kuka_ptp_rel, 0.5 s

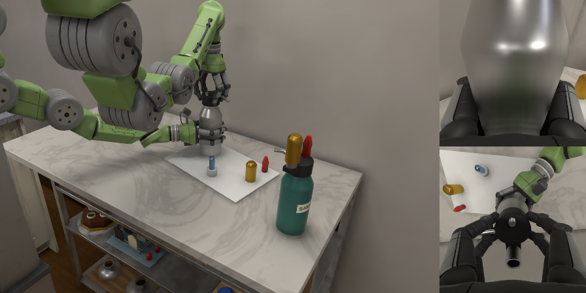R joints -14 29 45 44 104 165 34, 608 -70 1136, 0 0 -100, 10 99 0, 43, tips 19 -29 146, 18 29 146, -18 30 146, -18 -30 146. L joints -17 -3 49 19 137 -44 -31, 637 -100 1009, 69 -73 0, -73 -69 0, 30, tips 19 27 144, 18 -19 142, -18 -20 142, -18 19 142. Torso joints 845. Base. Camera -293 -674 1556, 74 46 -49, 54 -84 2

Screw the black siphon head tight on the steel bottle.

R: PTP_REL {A1 -0.11, A2 -0.20, A3 -0.02, A4 0.42, A5 -0.27, A6 0.00, A7 55.66}
R: GRIP(27.8)
L: PTP_REL {A1 -0.01, A2 -0.08, A3 0.06, A4 0.04, A5 -0.01, A6 0.02, A7 0.00}
L: GRIP(15.1)
L: SET_thumb({thumb_x 0.1, thumb_y -0.1, thumb_z -1.2})
L: SET_index({index_x 1.0, index_y -1.2, index_z 1.3})
L: SET_middle({middle_x 1.0, middle_y -0.2, middle_z 0.2})
L: SET_ring({ring_x 1.0, ring_y 0.1, ring_z 0.3})
